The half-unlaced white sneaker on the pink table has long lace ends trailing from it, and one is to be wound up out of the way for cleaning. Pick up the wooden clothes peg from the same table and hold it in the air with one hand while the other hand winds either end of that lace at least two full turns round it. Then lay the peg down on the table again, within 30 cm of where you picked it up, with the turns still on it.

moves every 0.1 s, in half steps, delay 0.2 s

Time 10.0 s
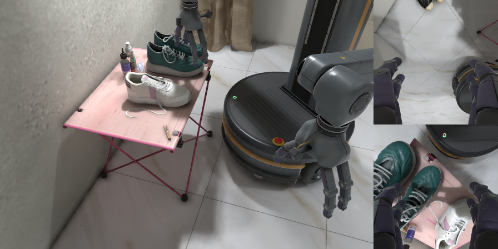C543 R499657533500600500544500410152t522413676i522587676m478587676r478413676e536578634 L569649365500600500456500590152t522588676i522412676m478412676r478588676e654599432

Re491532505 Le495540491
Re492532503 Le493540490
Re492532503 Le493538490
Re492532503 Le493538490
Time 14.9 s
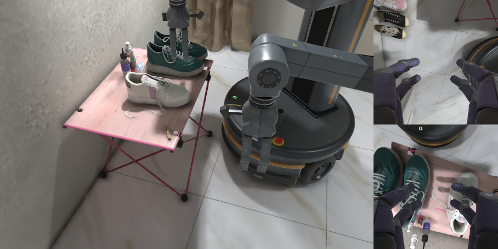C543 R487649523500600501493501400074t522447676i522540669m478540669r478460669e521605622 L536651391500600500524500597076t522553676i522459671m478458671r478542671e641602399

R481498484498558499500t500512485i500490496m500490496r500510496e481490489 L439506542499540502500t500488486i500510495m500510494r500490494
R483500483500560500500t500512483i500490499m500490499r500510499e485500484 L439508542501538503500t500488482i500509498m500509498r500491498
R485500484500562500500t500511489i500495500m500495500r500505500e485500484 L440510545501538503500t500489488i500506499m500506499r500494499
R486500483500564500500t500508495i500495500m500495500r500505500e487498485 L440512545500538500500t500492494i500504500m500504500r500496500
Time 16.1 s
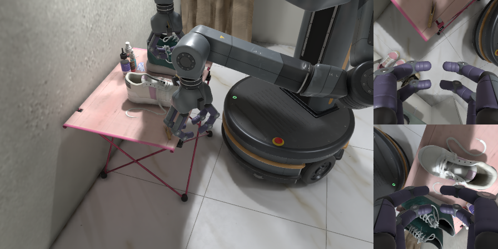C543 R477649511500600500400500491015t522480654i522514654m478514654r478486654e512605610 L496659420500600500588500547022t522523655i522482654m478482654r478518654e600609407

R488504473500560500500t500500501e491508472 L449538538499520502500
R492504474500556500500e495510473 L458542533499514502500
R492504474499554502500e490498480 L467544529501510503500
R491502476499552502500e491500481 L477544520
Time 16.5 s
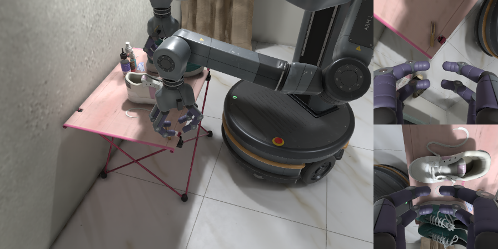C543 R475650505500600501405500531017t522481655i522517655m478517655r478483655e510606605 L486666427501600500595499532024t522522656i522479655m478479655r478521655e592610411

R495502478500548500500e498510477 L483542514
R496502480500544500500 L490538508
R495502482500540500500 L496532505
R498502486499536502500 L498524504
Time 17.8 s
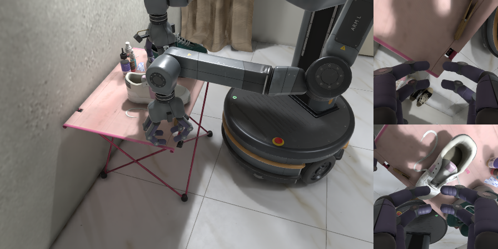C543 R473651497500600500447500585019t522481656i522519656m478519656r478481656e510610595 L479682433500600500596500528025t522522656i522478656m478478656r478522656e587613417

L515494549498526499500
L514496551500530500500
L513500548500532500500
L510504540501528498500
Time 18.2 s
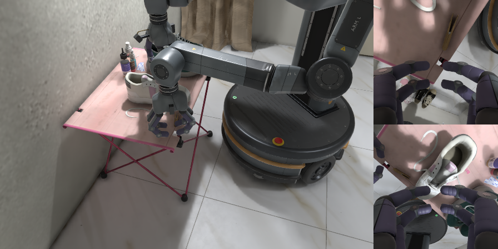C543 R473651497500600500447500585019t522481656i522519656m478519656r478481656e510610595 L482680443500600499599500512025t522522656i522478656m478478656r478522656e588614418

L506508529501522498500
L502506514502514501500
hold
hold
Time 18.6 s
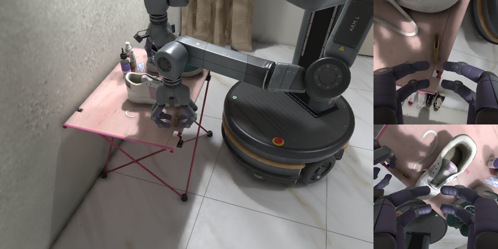C543 R473651497500600500447500585019t522481656i522519656m478519656r478481656e510610595 L484681451500600500600500492025t522522656i522478656m478478656r478522656e588614418

hold
L500510500
L498522499
L497528501
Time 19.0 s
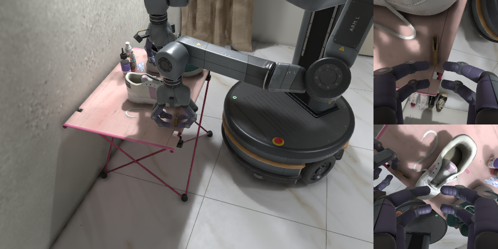C543 R473651497500600500447500585019t522481656i522519656m478519656r478481656e510610595 L484682451500600500600500491025t522522656i522478656m478478656r478522656e588614418

L498526499
L498522499
L498518499
L499512502
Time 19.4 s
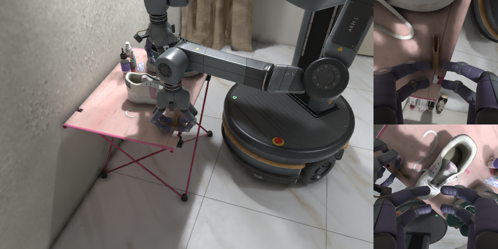C543 R473651497500600500447500585019t522481656i522519656m478519656r478481656e510610595 L484687451500600500600500491025t522522656i522478656m478478656r478522656e587615420

L502512501
hold
Li500499501m500499501r500501501
Lt500500501
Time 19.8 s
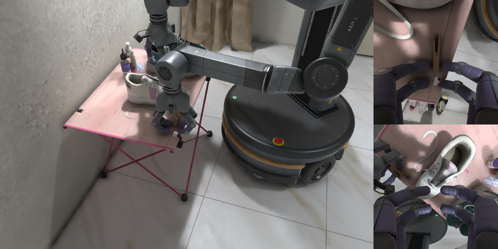C543 R473651497500600500447500585019t522481656i522519656m478519656r478481656e510610595 L484689451499600500600501491024t522522655i522479655m478478655r478521655e587615420

hold
Lr500501501
L500502500
hold
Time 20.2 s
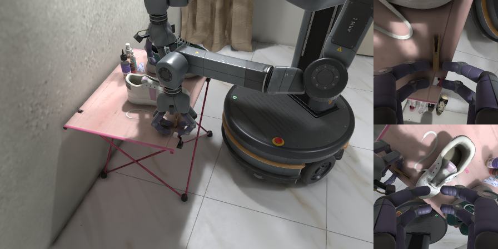C543 R473651497500600500447500585019t522481656i522519656m478519656r478481656e510610595 L484690451500600500600500491025t522522656i522478656m478478656r478522656e587616420

Lt500501500
Lt500497500i500504500m500504500r500497500
L500498500t500495500i500505500m500505500r500495500
L500496500i500506500m500505500r500495500
L500496500t500496500i500505500m500505500r500495500
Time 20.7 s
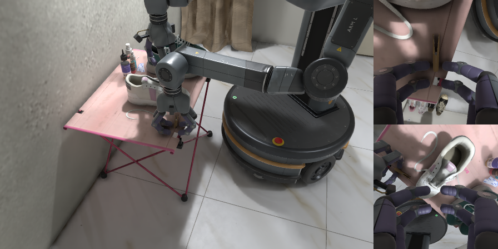C543 R473651497500600500447500585019t522481656i522519656m478519656r478481656e510610595 L484690451500600500600500491020t522519656i522481656m478481656r478520656e587616420

Lt500497500i500505500m500505500r500495500
Lt500497500i500505500m500505500r500495500
Lt500497500i500505500m500505500r500495500
Lt500501500i500500499m500505500r500495500
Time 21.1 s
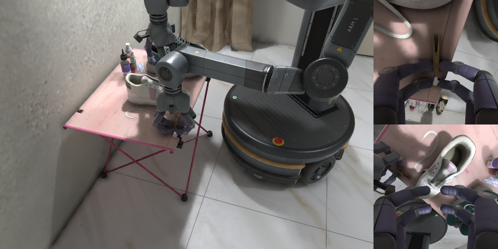C543 R473651497500600500447500585019t522481656i522519656m478519656r478481656e510610595 L484689451500600500600500491011t522515656i522486656m478486656r478515656e587615420

Lm500505500r500495500
Lm500505500r500495500
Lt500497499i500504499m500502499r500499499
Lt500495498i500507498m500504497r500497497
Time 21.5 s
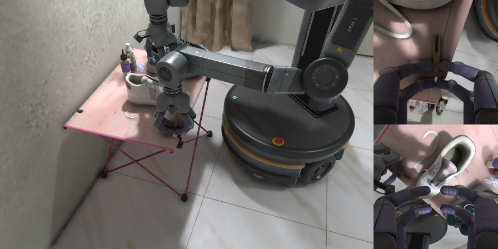C543 R473651497500600500447500585019t522481656i522519656m478519656r478481656e510610595 L484689451500600500600500491011t522516656i522486656m478492657r478509656e587615420

Li500507497m500504496r500496496
Lt500491495i500514493m500511493r500489493
L500498500t500486491i500521487m500518488r500482488
L500496500t500485490i500523484m500519486r500480486
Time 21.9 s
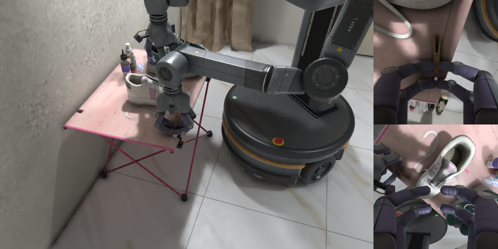C543 R473651497500600500447500585019t522481656i522519656m478519656r478481656e510610595 L484690451500600500600500491007t522514656i522488656m478493655r478508655e587615420

L500496500t500485491m500520487
L500496500i500524484
L500496500
L500496500
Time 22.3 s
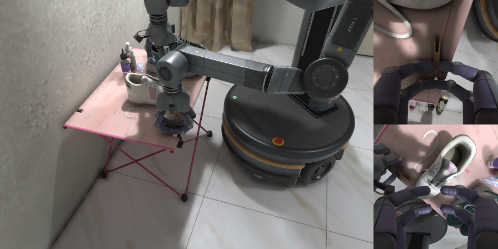C543 R473651497500600500447500585019t522481656i522519656m478519656r478481656e510610595 L484689451500600500600500491006t522513655i522488656m478494654r478507654e588615420

L500494500
L500492500
L500490500
L501480498500498500500
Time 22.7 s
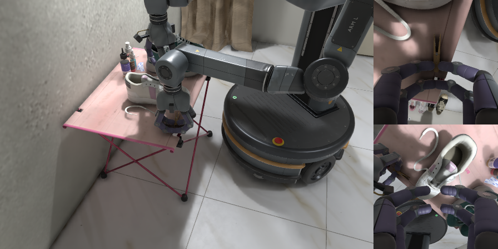C543 R473651497500600500447500585019t522481656i522519656m478519656r478481656e510610595 L484688451500600500600500491006t522513655i522488656m478494654r478507654e588615420

L500468496
R494500489500506500500 L502456492500490500500
R483500475500514500500 L506448487499478497500e501490487
R472502461500522500500 L507446481501470498500
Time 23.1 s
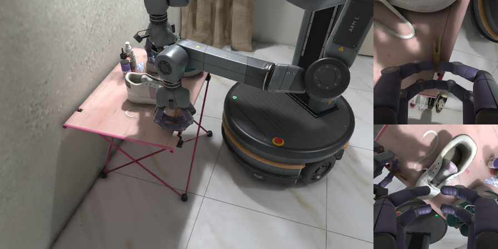C543 R473651496500600500449500586019t522481656i522519656m478519656r478481656e510610594 L484681450499600500600501495006t522513655i522488656m478494654r478507654e588614418

R467504452500528500500 L506444478500466500500
R466508449500530500500 L508446477500462500500
R465510448499532502500 L508448473501460498500
R465514448499536502500 L509452471501458498500
